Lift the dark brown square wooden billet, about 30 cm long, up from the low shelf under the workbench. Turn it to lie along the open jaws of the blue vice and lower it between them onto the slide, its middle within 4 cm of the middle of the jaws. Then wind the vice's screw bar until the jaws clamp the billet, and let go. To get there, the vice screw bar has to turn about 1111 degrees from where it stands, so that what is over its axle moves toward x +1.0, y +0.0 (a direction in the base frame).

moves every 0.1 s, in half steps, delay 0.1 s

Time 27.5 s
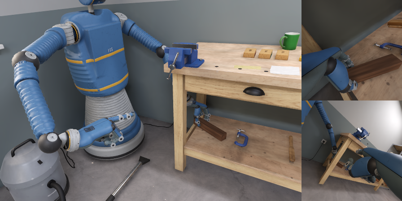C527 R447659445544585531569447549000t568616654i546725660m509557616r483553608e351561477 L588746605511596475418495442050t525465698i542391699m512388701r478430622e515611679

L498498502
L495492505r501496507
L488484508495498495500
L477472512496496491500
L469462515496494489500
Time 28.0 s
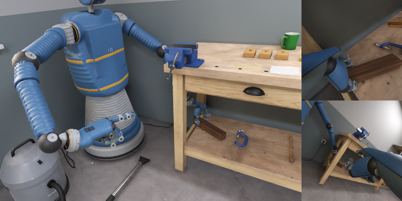C527 R447659445544585531569447549000t568616654i546725660m509557616r483553608e351561477 L587745605512596476419496442050t525465698i542390700m512388701r480428627e516610681

L458454519496492487500r499496507
L447452525496490487500
L432460530498486487500
L421466535498484487500r499496506
L408472536498482487500r499496506e495516515
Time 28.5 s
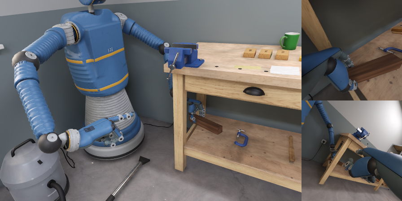C527 R446659445544585531569447549000t568616654i546725660m509557616r483553608e351561477 L576737611523595477423503436050t525465698i542390700m512388701r479426631e521606688

L400476539498480487500r500496506e489524514
L390474537497478491500e486526510
L380472533499478494500e485524505
L375468528498480498500
L371466526498482500500
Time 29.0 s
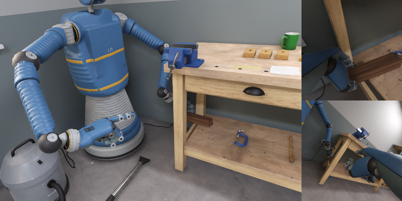C527 R447659445544584531569447549000t568616654i546725660m509557616r483553608e351561477 L554732619533592481434508425050t526465698i542390700m511388701r479423635e519610692

L373464520496482501500
L373462516495484503500
L374460510495486505500e480528496
L375460508497488506500
L378460502495490505500e482518476
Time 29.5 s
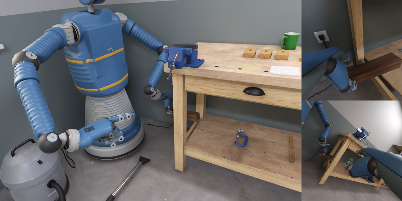C527 R447659445544584531569447549000t568616654i546725660m509557616r483553608e351561477 L526725624533593483443505418050t526465698i542390700m511389701r479423635e516615693

L383458497495492505500e495490448
L385460494495494505500e503466425
L392460491497496506500e506452410
L408462490e503452413
L428468491499498504500e501460427
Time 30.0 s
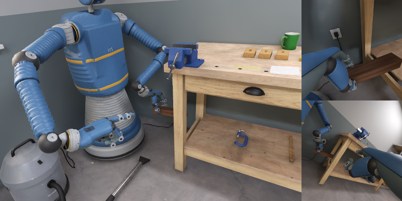C527 R447659445544585531569447549000t568616654i546725660m509557616r483553608e351561477 L501718623530594481447500415050t526465698i542390700m511389701r479423635e516609680

L456478496e499474451
hold
hold
hold
hold
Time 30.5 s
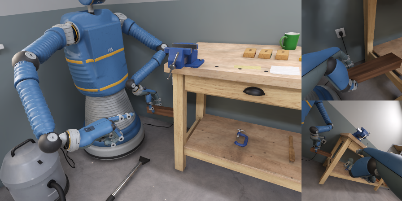C527 R447659445544585531569447549000t568616654i546725660m509557616r483553608e351561477 L493715623528594482448499415050t526465698i542390700m511389701r479423635e516606675

hold
L500492500496500497500
R499492504 L500490500
R499484504e516502501 L500484502e499488496
R499472504e516490501 L500472502e499476496
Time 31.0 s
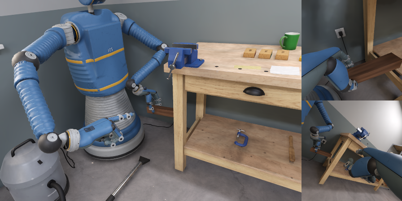C527 R447659445544585531569447549000t568616654i546725660m509557616r483553608e351560477 L493715622527594482448499415050t526465698i542390700m511389701r479423635e516605675

R500458502e518476501 L500458502e497464495
R500448502e516464501 L500446500e499454496
R500436502e512456500 L500436502e501446496
R499432504e510452500 L500432502e501444496
R497436504e512454500 L500434502e501444496
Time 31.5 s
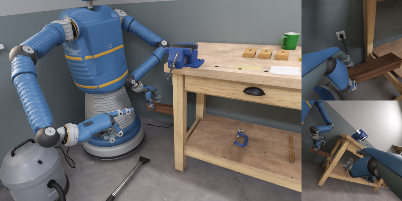C527 R447649445544585531569447549000t568616654i546725660m509557616r483553608e350550477 L493705622527594482448499415050t526465698i542390700m511389701r479423635e517595675

R497440504e516458501 L500440502499500496500e499448496
R499444504e518460501 L500442502e497450495
R499442504e518460501 L500442502e497448495
R499440504e518458501 L500440500e499446496
R499442504e518460501 L500444500e499448496
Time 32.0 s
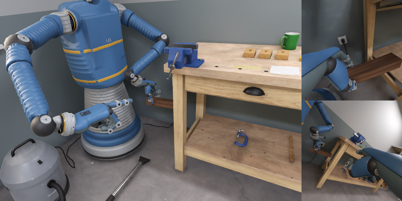C527 R447637445544585531569447549000t568616654i546725660m509557616r483553608e350538477 L493693623528594482448499415050t526465698i542390700m511389701r479423635e517584675

R499444504e518460501 L498444502e499448496
R499444504e518460501 L498442502e498448498
R499442504e520460502 L498440502e498446498
R499438504e518458501 L500438502e498444498
R497438504e518456501 L500440502e498444498
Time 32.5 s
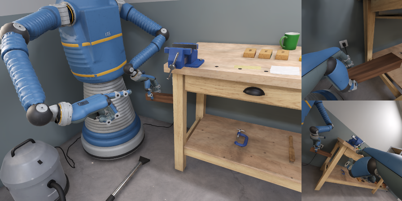C527 R447626445544585531569447549000t568616654i546725660m509557616r483553608e350527477 L493682622528594482448499415050t526465698i542390700m511389701r479423635e517572675

R497438504e518454501 L500438502e500442498
R497440504e520456502 L500440502e499444496
R500440502e520458502 L500438502e501444496
R499444504e520462502 L500442502e499448496
R499452504e524468502 L500452502e496452497
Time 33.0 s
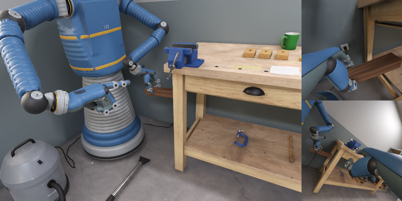C527 R447615445544585531569447549000t568616654i546725660m509557616r483553608e350517477 L493671622528594482448499415050t526465698i542390700m511389701r479423635e517563675

R499464504e526478503 L500464502e494462497
hold
L498488502
L498492502496500497500
L498492502
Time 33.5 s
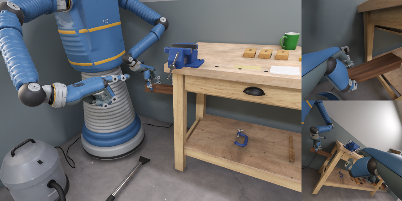C527 R447609445543585531569447549000t568616654i546725660m509557616r483553608e351511477 L494665622528594482448499415050t526465698i542390700m511389701r479423635e516556675

hold
hold
R501492506 L485470493498504498500e504472468
R505492507 L471446481498508500500e509436437
R508492510 L455414466496512499500e509396402
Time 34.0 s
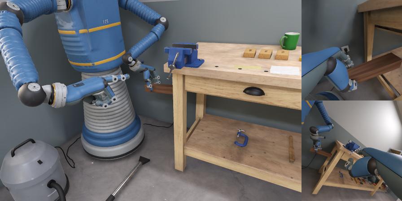C527 R447609446544585531569447549000t568616654i546725660m509557616r483553608e350510477 L492663622528594481447498415050t526465698i542390700m511389701r479423635e517552671

R512492510 L444396460498514502500e502370385
R514490513 L441382455500514502500e492348375
R514488513 L439378455502516502500e478332372
R514488513 L441378455502514502500e471346391
R514490511 L443378457502514502500e470368417
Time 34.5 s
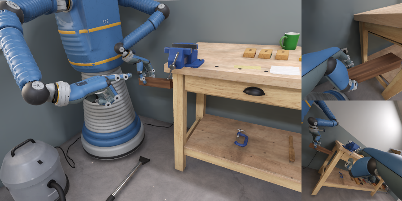C527 R450608447543585531569447549000t568616654i546725660m509557616r483553608e351509477 L480642612523594476438495422050t526465698i542390700m511389701r479423635e515521647

R516490511 L445376456499514504500e467370433
R516490513 L447376454499514504500e471380448
R514488513e520508502 L448374452498512502500e471396460
R512490512 L449374454500512502500e478416474
R514490511 L454372453498510502500e479424480
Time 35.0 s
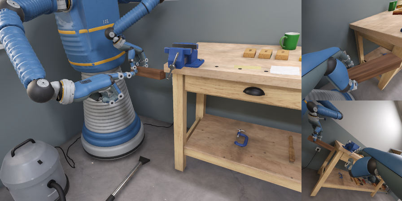C527 R454607449543585531569447549000t568616654i546725660m509557616r483553608e352509477 L468616602517595475431494428050t526465698i542390700m511389701r479423635e509498637

R514490511 L456372453498510502500
R516488513 L461370454496508499500
R514490513 L466370453496508499500
R514490513 L472368454
R514490511 L476366455496502501500e487436502
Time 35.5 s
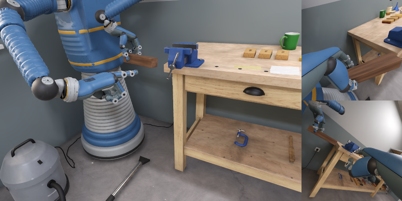C527 R457606450543585531569447549000t568616654i546725660m509557616r483553608e353508477 L460592593514596475427493432050t526465698i542390700m511389701r479423635e505485634

R514490511 L486366455
R514490511 L494368454
R514490513 L507372450494498499500e472398511
R514490513 L516376446494496499500e454364518
R514490513 L531384439494494499500e439344524
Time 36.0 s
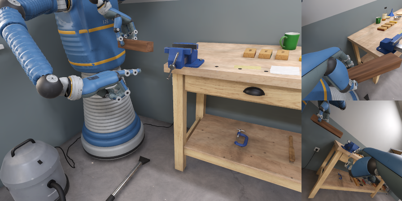C527 R461605452543585531569447549000t568616654i546725660m509557616r483553608e354507477 L457562581512596476428492432050t526465698i542390700m511389701r479423635e500463637

R514490511 L547394431494492499500e432354526
R514490511 L570412425494490499500e450402519
R514492511 L589432422494490499500e474456510
R516492513 L605458423494490497500e496500497
R516490511 L613480427492490497500e504522487
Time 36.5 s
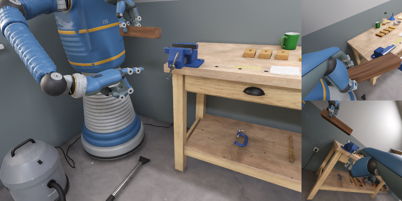C527 R463604453543585531569447549000t568616654i546725660m509557616r483553608e355507477 L468545567511597477432491427050t527465698i542389700m511389701r479423635e492444641

R514488511 L614496431493488495500e506534479
R512488510 L611502435491488494500e503540472
R512490512 L607506438493488493500e496546467
R514490513500500500500 L604510441493488493500e491548462
R514490513 L599514445495488493500e484556452
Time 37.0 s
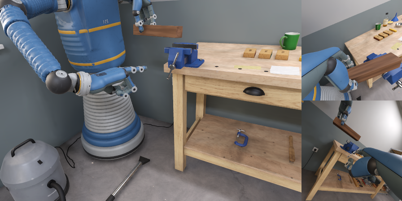C527 R467603455543585531569447549000t568616654i546725660m509557616r483553608e356506477 L491544550512597479439491421050t527465698i542389700m511389701r479423635e493450637

R514490511 L595516448495486493500e479560447
R512490510 L579518457495488493500e475560447
R508492510 L563516467496490491500e474554453
R504492509 L538510482e480538464
Le488522477
